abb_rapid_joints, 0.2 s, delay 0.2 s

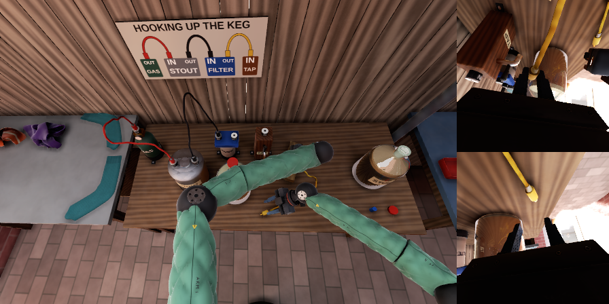R joints 62 11 -93 72 -72 53 107, 718 240 92, -33 60 -73, -88 -48 0, 46. L joints 73 28 -91 75 -126 106 -32, 901 244 222, -3 60 -80, -99 -15 -8, 18. Torso joints 808. Base. Camera 471 301 1125, 41 19 -89, 32 -95 -5
T_ROB_R: MoveAbsJ [62.0,10.5,-93.1,71.6,-71.8,53.4,106.6], vmax, fine, tool0;
T_ROB_R: g_MoveTo 46.1;
T_ROB_L: MoveAbsJ [73.2,27.5,-90.9,74.8,-125.7,106.2,-31.7], vmax, fine, tool0;
T_ROB_L: g_MoveTo 18.2;
Set_torso [808.3];
Set_base [0.0,0.0,0.0];

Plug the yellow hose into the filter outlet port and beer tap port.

T_ROB_R: MoveAbsJ [60.8,8.7,-93.4,67.7,-70.9,56.9,99.8], vmax, fine, tool0;
T_ROB_L: g_MoveTo 0.1;
